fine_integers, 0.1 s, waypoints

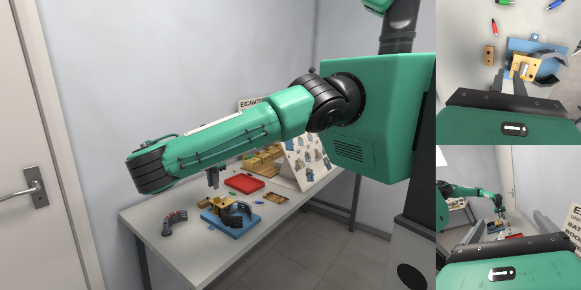R 582 -147 435, -7 100 -7, 100 7 5, 110. L 435 370 121, 0 -1 -100, -95 -31 0, 22. Base. Camera -344 689 546, 87 -39 -30, -42 -91 -5
58247,-14669,43501,-11787,-13338,-11625,11000,43513,37020,12093,25375,-18386,149,2180,0,0,0

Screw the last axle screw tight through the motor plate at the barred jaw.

58234,-14616,43510,-11779,-13342,-11635,11000,44042,37038,12087,26743,-16357,161,2180,-24,28,-3
